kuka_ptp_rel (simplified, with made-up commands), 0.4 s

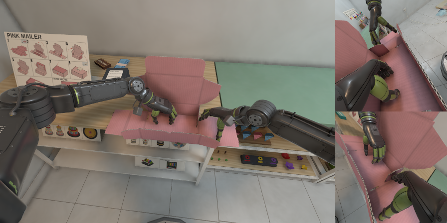R joints 61 48 -77 101 68 -43 24, 499 -117 40, -9 22 -97, 84 54 5, 96, tips 15 -12 123, 21 105 124, 4 107 125, -13 107 122, -28 101 104. L joints 77 31 -98 74 113 -46 -51, 530 80 17, 0 0 -100, -17 99 0, 47, tips 16 -16 125, 21 -78 125, 4 -78 125, -12 -79 122, -28 -81 109. Torso joints 425. Base. Head 7 48. Camera 98 10 572, 66 8 -74, 12 -99 0

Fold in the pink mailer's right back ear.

R: PTP_REL {A1 -7.37, A2 8.24, A3 4.56, A4 11.33, A5 -16.04, A6 -0.38, A7 25.65}
R: GRIP(95.7)
L: PTP_REL {A1 -0.06, A2 0.03, A3 0.07, A4 -0.06, A5 0.04, A6 -0.05, A7 -0.11}
L: GRIP(30.6)
L: SET_thumb({thumb_x 0.0, thumb_y 0.0, thumb_z -1.1})
L: SET_index({index_x -1.0, index_y 0.2, index_z -0.1})
L: SET_middle({middle_x 0.1, middle_y -0.1, middle_z -1.0})
